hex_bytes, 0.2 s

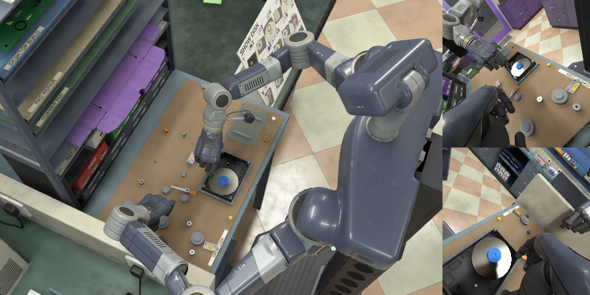R 13 1406 712, -1 100 0, -19 0 -98, 39, tips 15 9 124, 15 83 126, 6 43 74, -10 40 66, -22 39 59. L -135 1375 513, 0 100 0, -58 0 -82, 21, tips 17 -21 107, 17 -72 108, 6 -44 74, -10 -41 66, -22 -39 59. Base. Camera 2359, 2 88 48, 100 -3 0

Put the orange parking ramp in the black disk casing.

7077697FE80C7F4ABDBEA80084B8018007967FF8008008008008008008008008008007FB7FE800800800C72800800800800800800800800800800800800800800800800800800
